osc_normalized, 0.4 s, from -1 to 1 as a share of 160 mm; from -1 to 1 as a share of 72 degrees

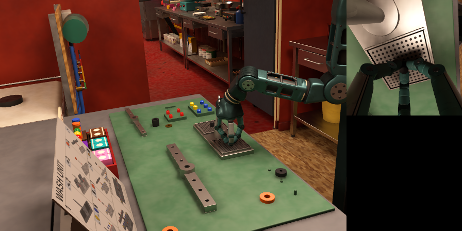R 338 -219 926, -1 -1 -100, -51 86 0, 9, tips 0 -14 152, 11 6 152, -11 6 152. Base. Camera 970 747 1487, -37 -85 -37, -90 43 -9

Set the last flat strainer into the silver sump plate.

[0.000, -0.001, -0.003, 0.000, 0.000, 0.000, 0.75, -0.006, -0.158, 0.073, 0.188, 0.123, 0.117, -0.179, 0.100, 0.110, 0.000, 0.000, 0.000]
